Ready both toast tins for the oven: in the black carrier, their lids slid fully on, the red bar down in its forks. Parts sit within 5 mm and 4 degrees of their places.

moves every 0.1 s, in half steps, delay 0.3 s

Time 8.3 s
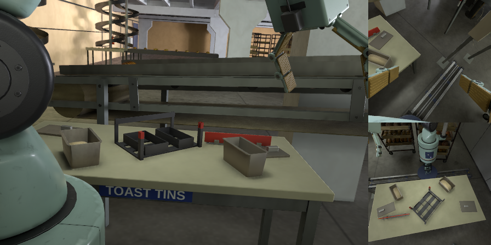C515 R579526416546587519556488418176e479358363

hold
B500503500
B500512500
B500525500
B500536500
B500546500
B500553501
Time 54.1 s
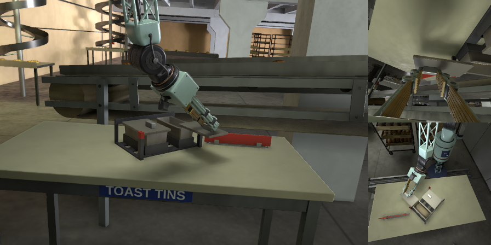C515 R524574510560565547438501578043e450405439

hold
hold
R496508506
R491516510
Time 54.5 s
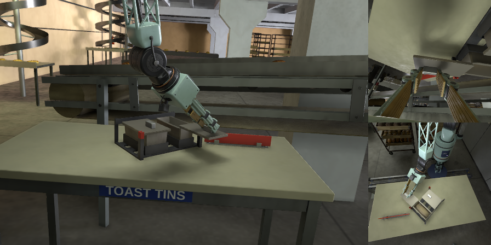C515 R524574510559566547438500579043e451407440

R488516513
R487510516
R484504519
R482502525
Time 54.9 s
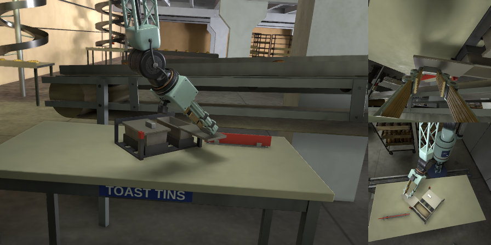C515 R522576512559566547438500578043e451408442

R479500528
R474498532
R474500532
R474500532
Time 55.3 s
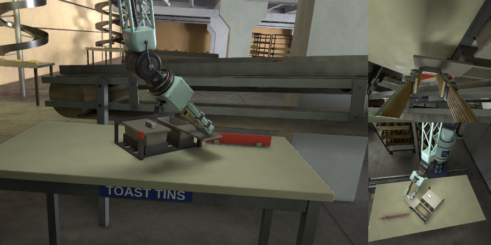C515 R519577516559566547438500579043e449410445

R474500532
R474500532
R473500535
R475500534
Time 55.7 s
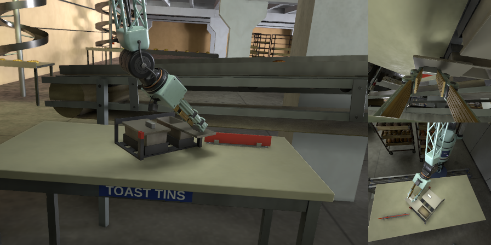C515 R514577522560566546438500579043e444410449

R474500532
R475500534
R474500532
R472500533
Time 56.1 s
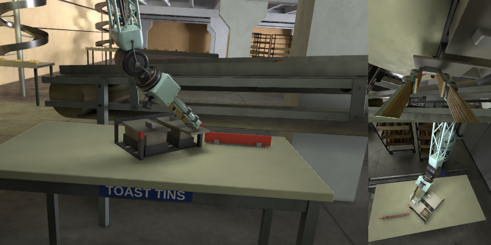C515 R509577529559566546438500579043e439411453

R472500533
R475500534
R475500534
R476500531
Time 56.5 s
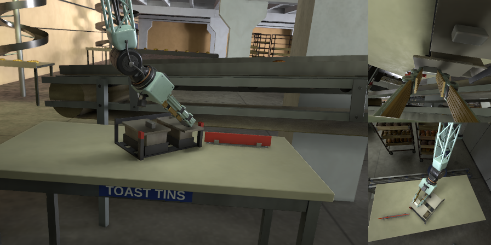C515 R503577536560566546438500579043e434412456

R482500525
R486500519500498500518
R493500509
R497502503
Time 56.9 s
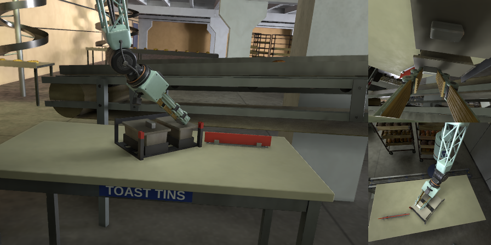C515 R498577542560566546438501579043e429413459

hold
R500500500
hold
hold
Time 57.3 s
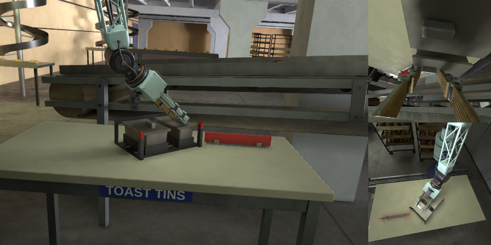C515 R497577544559566546438501578062e428414460

hold
R499478498
R502456499500504500500
R528456515501514502500
R560474536501524502500
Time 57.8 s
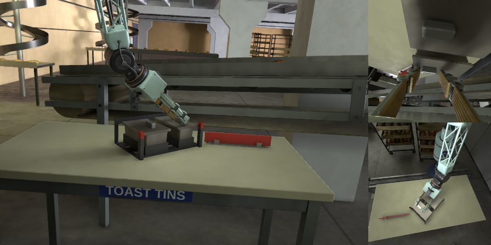C515 R497577544559566547438501578061e428414460

R582496549498530501500
R586506547500532500460
R588514542501534497460
R589518533501536497460
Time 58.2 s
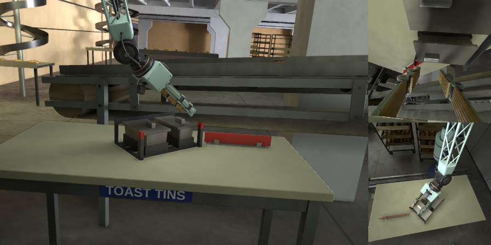C515 R506569549564566539448500585061e427411458

R583518518501536497469
R579518503501536497500
R574518490501536497500
R566520482501534497500
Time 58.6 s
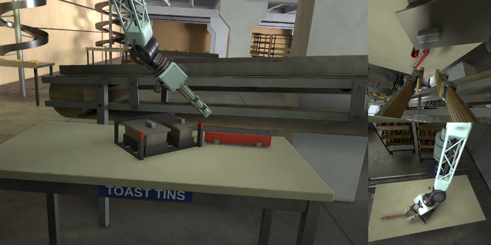C515 R524572557571568521472500596030e433425467

R551526482500526496500
R536528488500518496500
R517518495
R506506498
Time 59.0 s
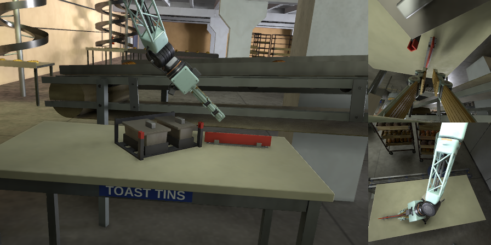C515 R540576555573568501498500600020e439439473

hold
hold
R507516501500500500493
R513530501
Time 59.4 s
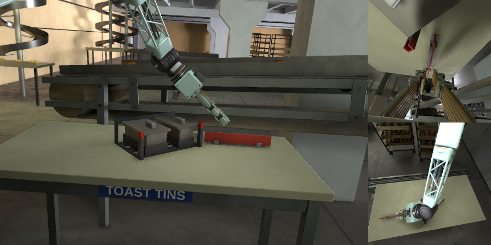C515 R543580553574567497504500600020e442446475

R520540501
R519538499
R519538499
R520538501
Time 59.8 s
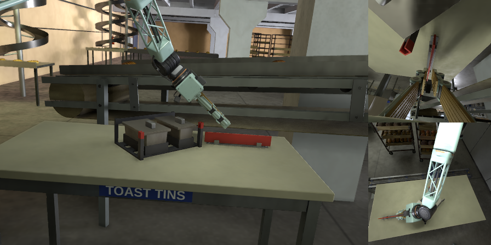C515 R545584554574567497504500600013e443448476

R517532500
R513522499
R504510500
hold
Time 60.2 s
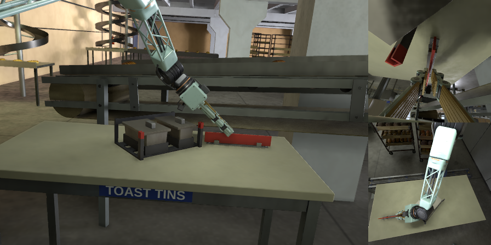C515 R549592554574567497504501600013e447456478

hold
R499500498502500499487
hold
R500500500
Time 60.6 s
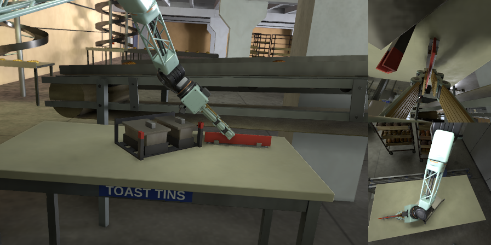C515 R550594554574567497504500600013e448458478

hold
hold
hold
hold
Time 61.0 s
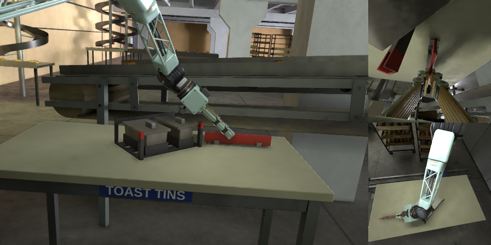C515 R550594554574567498504500600005e448458478

hold
R500476500
R500452500500500500500
R497422499
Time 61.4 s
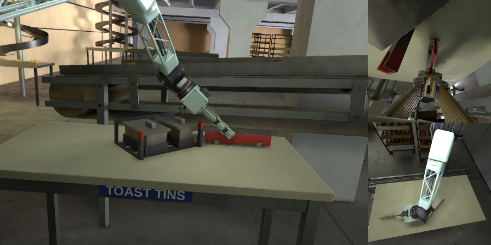C515 R550594554574567498504500600004e448458478

R495404498500498500500
R480400489500494500500
R463410478500490500500
R442432463497484499500
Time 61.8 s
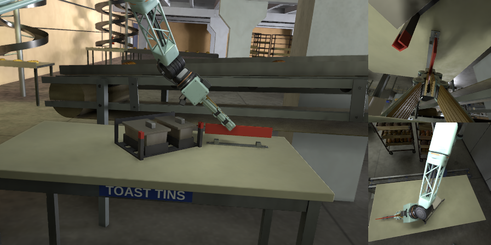C515 R550583553574567498503499600004e447451476

R426454455497480499500
R417476449498478501500
R414494446496476501500
R413504445494476502500
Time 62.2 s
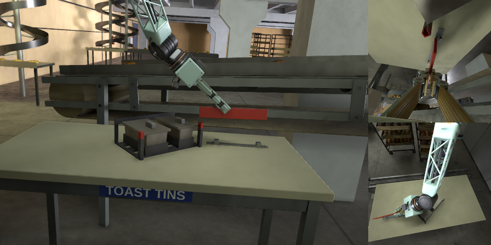C515 R540565548575566508491499600004e441430467

R413506445497476503500
R413504445497476503500
R413504445497476503500
R413504445496476501500
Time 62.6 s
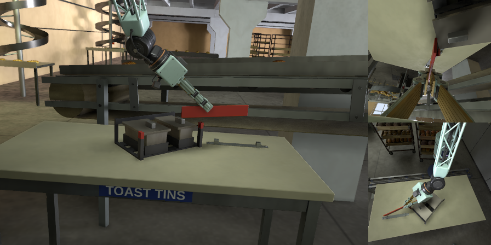C515 R521564536572565523471499596004e432413457

R415506444496476501500
R416506447496476501500
R420508452496476501500
R441516466497482503500
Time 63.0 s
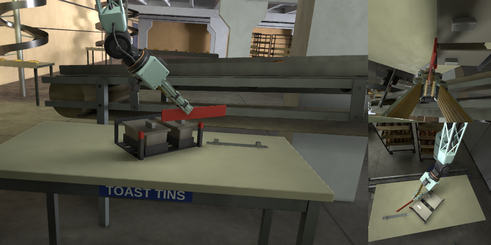C515 R501564524566566537452499588004e426402450

R466522479499490503500
R489518494
R497506499
R500500500
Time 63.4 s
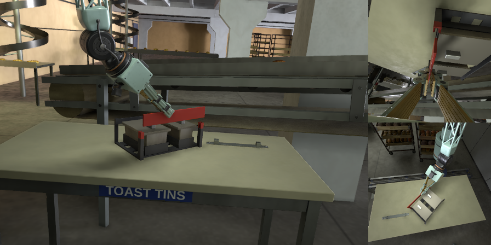C515 R486566515559566546439500579004e423397446

hold
hold
hold
R500508500
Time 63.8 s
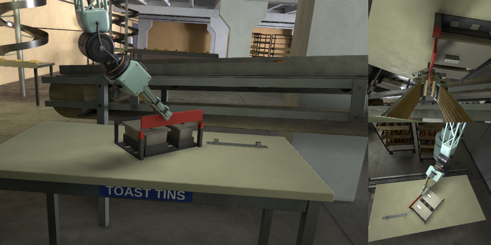C515 R485568515558567546438500579004e423398446

R500518500
R500524500501500497500
R498526501
R495532498
R502528499495500504514
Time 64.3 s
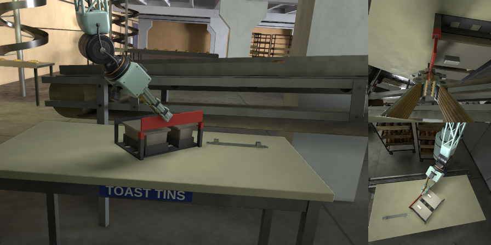C515 R485570515558567546438500579004e424399448

R499522498
hold
hold
hold
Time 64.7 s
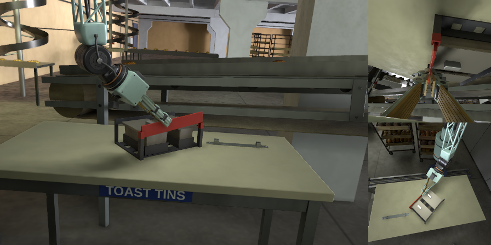C515 R485574515561564548438500579004e425405453

R500498500
hold
hold
hold
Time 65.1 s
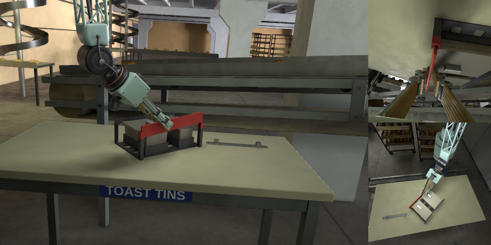C515 R485576515559566546438500579020e426405453

R497482497
R493460492
R483438485
R475430482500500500540
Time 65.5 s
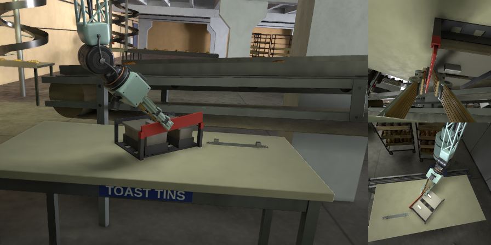C515 R485576515559567546438500579020e426405453

R466426475
R460434471
R466452475
R478470483
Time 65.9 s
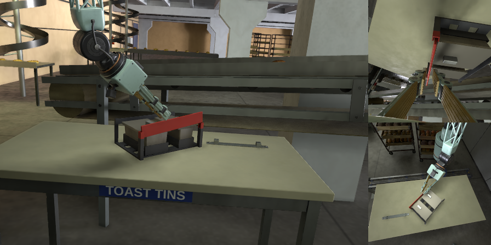C515 R482564512559566547438500578020e420395444

R491486493
R497496497
hold
hold
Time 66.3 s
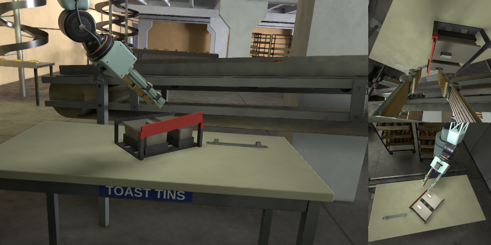C515 R475553507559566547438500578060e413385434

R511516511503500497460
R523536521506500493500
R534556530508500493500
R536564531508500493500
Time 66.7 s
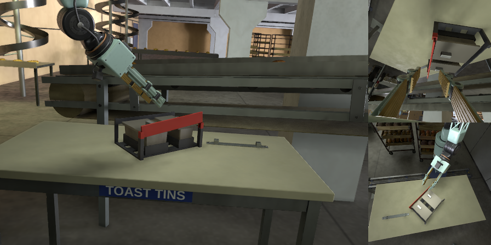C515 R474553506559566546438500578060e412384433

R532564526504500494500
R525560520
R518542512
R512530508502500499500
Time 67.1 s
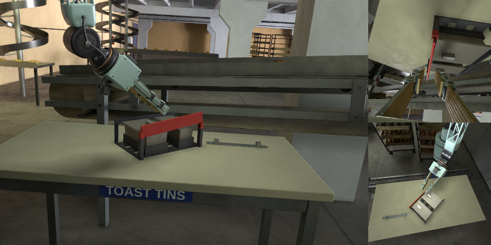C515 R481563512562562549438499579027e419396446

R505516502
R500504500
hold
R500500500500500500480
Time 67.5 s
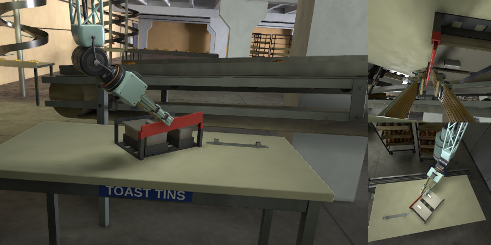C515 R485573515563560549438500579020e424406454

R500500500
hold
hold
hold
hold
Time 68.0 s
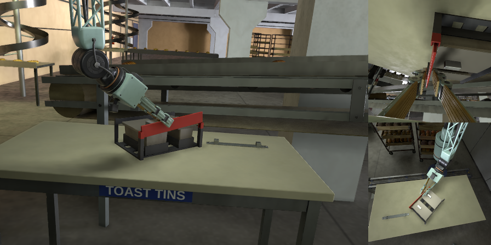C515 R485574515563560549438500579020e425407455

hold
hold
hold
hold
hold
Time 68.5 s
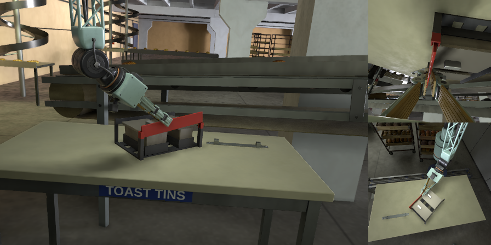C515 R485574515563560550438500579005e425407455

hold
hold
hold
hold
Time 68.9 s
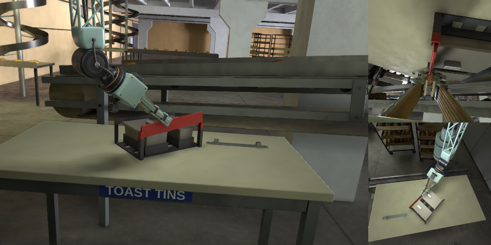C515 R485574515563560550438500579004e425407455

hold
hold
R497500497
R493500494
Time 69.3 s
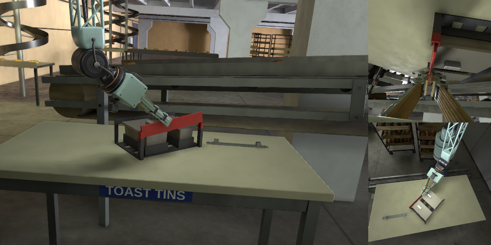C515 R485574515563560549438500579004e424407455

hold
R499498498
R500504500498500501500
R500504500497500503500
